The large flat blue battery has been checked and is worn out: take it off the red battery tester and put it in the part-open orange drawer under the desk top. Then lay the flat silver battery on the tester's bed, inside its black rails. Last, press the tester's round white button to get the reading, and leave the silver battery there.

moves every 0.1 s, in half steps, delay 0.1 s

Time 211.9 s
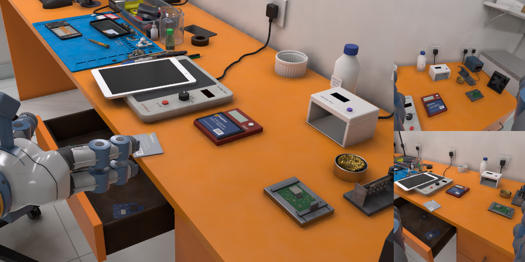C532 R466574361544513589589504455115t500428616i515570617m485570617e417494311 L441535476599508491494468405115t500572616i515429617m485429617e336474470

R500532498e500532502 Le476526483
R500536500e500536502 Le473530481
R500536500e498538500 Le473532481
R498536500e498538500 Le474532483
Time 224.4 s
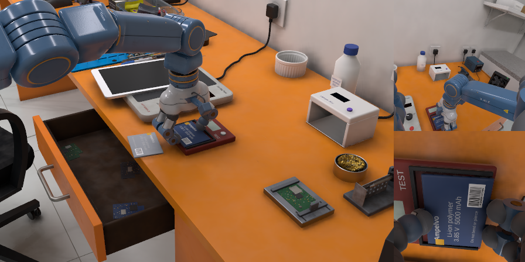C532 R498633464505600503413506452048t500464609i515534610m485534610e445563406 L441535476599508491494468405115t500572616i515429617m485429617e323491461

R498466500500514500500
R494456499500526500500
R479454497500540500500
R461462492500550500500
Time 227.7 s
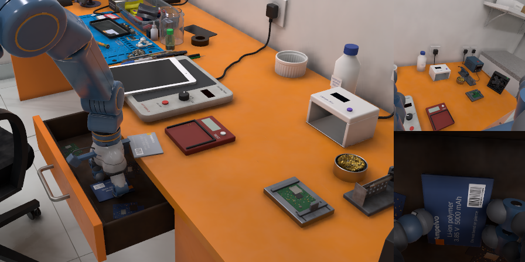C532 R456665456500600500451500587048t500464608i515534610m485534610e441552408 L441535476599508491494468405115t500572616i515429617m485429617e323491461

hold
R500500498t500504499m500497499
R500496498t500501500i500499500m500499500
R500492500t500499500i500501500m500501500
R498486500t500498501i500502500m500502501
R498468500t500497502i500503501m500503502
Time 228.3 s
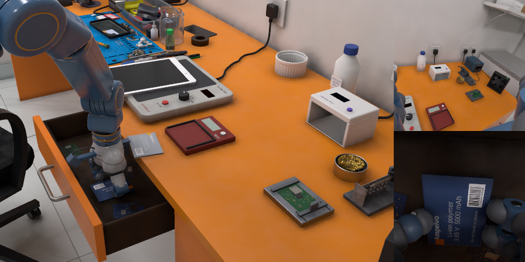C532 R456664456500600500451500587048t500464609i515534610m485534610e441551408 L441535476599508491494468405115t500572616i515429617m485429617e323491461

R498446498t500495504i500507504m500506504
R498422498t500495503
R498402498500498500500m500504502
R500394500500490500500i500502501
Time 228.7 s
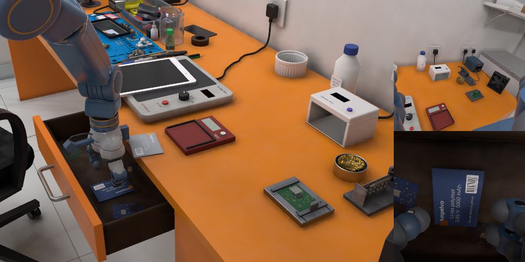C532 R456653456500600500451500587057t500459612i515539613m485539613e440543405 L441535476599508491494468405115t500572616i515429617m485429617e323491461

R506396501500480500500
R517406502498462500500
R528420504498446500500
R532444505500440500500
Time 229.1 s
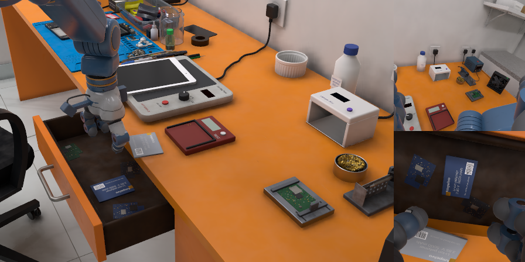C532 R457631456500600500437500577060t500458612i515541614m485540614e439530397 L441535476599508491494468405115t500572616i515429617m485429617e323491461

R532464505500438500500
R532482505500438500500
R532496505500438498500
R530510506500438498500
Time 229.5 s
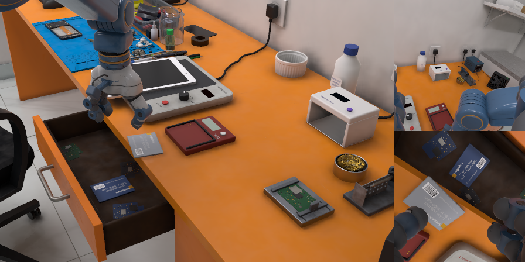C532 R464621457500600500409500541060t500458612i515541614m485540614e442531393 L441535476599508491494468405115t500572616i515429617m485429617e323491461

R530520506500438498500
R530528506500440498500
R528532506500444500500
R521528503500456500500
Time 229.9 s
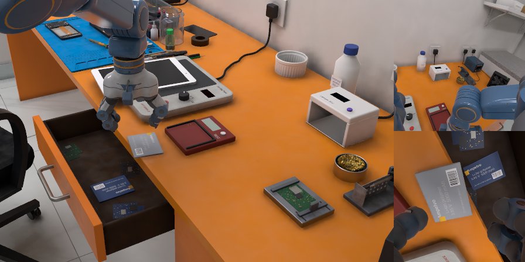C532 R471625459502600500400502495060t500458612i515541614m485540614e445538393 L441535476599508491494468405115t500572616i515429617m485429617e323491461

R515520503500472500500
R506510501500486498500
hold
R500498500502500500500
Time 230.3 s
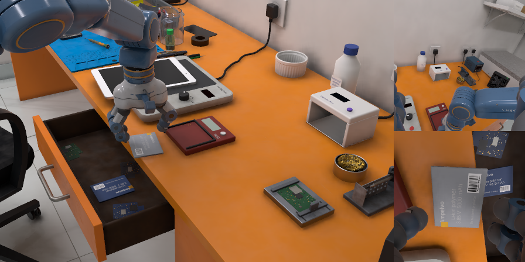C532 R475630459501600500404501471060t500458612i515541614m485540614e447544394 L441535476599508491494468405115t500572616i515429617m485429617e323491461

hold
R500502498
R497516497
R494530493
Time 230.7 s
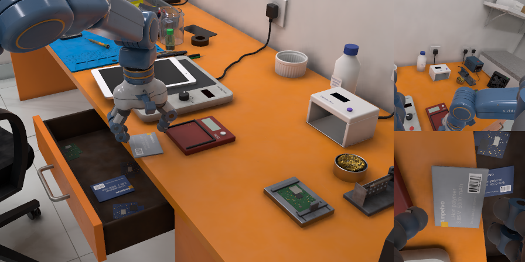C532 R475630459502600501404502471060t500458612i515541614m485540614e448544394 L441535476599508491494468405115t500572616i515429617m485429617e323491461

R495530495
R498524498
hold
hold
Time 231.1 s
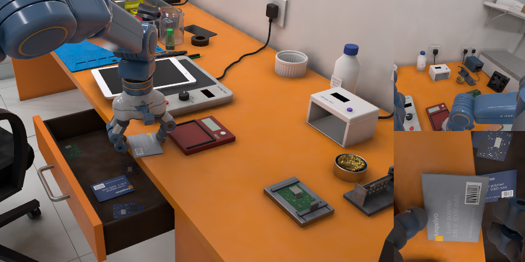C532 R474636459502600501404502471060t500458612i515541614m485540614e448547394 L441535476599508491494468405115t500572616i515429617m485429617e323491461

hold
R498502500t500505496i500495496m500495496
R496504499t500511496i500489496m500490496
R494504499t500509497i500492497m500492497
R496504499t500501500i500499500m500499500
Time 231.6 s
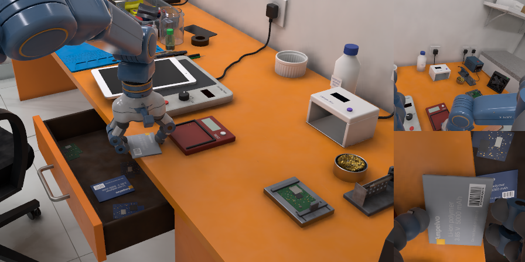C532 R474637459502600501404502471053t500462610i515537611m485537611e448547394 L441535476599508491494468405115t500572616i515429617m485429617e323491461

R498504498t500499500i500501500
hold
Rt500502499i500499499m500499499
Ri500498499m500498499
Rt500503499
R498502498t500501499
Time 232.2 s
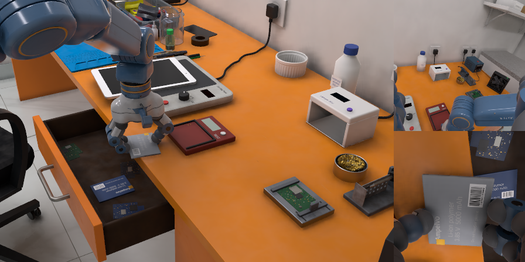C532 R473637458502600501404502471048t500464608i515534610m485535611e448547394 L441535476599508491494468405115t500572616i515429617m485429617e323491461

Rt500503498i500498498m500497498
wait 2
Ri500497499
Rt500504499
R500498498
R500496498
R500494500
R500492502
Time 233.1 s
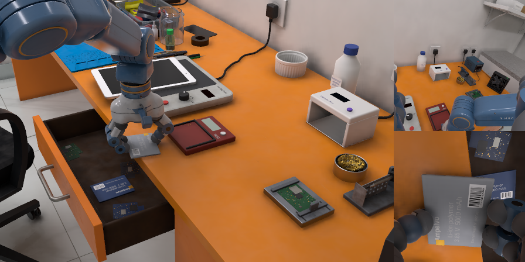C532 R473637458502600501404502471048t500464608i515535609m485534610e448546394 L441535476599508491494468405115t500572616i515429617m485429617e323491461

R500488500
R500482500
R500468500500498500500
R504454501500496500500
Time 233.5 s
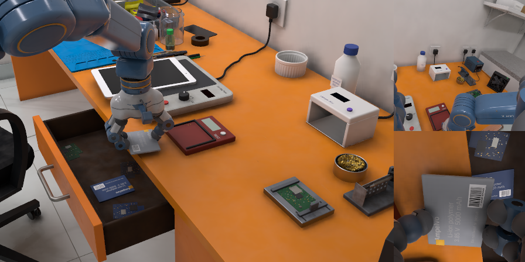C532 R473634458502600501404502471048t500464608i515535609m485534610e448545393 L441535476599508491494468405115t500572616i515429617m485429617e323491461

R521444503500494500500
R543444507500490498500
R568460509500484498500
R581482513502482498500
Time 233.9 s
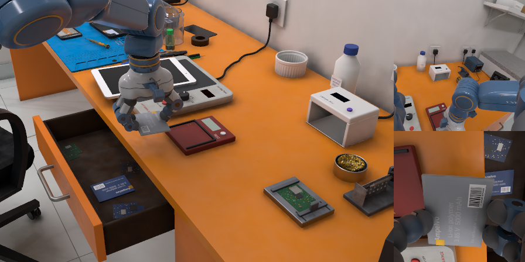C532 R480623459502600501406502465048t500464608i515535609m485534610e447542393 L441535476599508491494468405115t500572616i515429617m485429617e323491461

R581506513502484498500
R572520511502484498500
R553522507502488498500
R534516505501494496500
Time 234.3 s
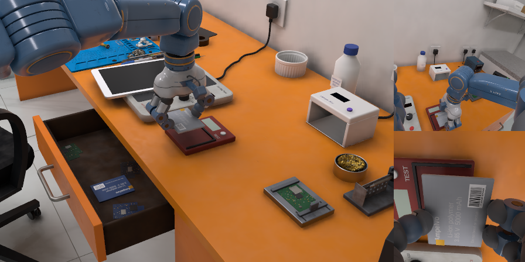C532 R497624462503600502412503453048t500464608i515535609m485534610e447556400 L441535476599508491494468405115t500572616i515429617m485429617e323491461

R517508502
R506502501500498498500
hold
hold
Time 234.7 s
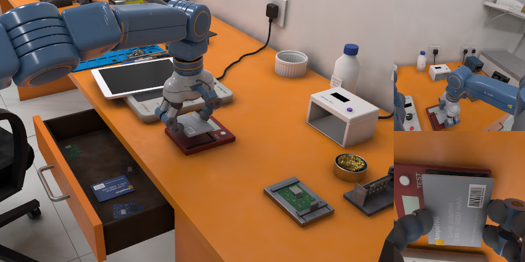C532 R500626462504600502413505451048t500464608i515535609m485534610e446563405 L441535476599508491494468405115t500572616i515429617m485429617e323491461

R489508505500502500500
R481518506500504500500
R485524505
R492526502
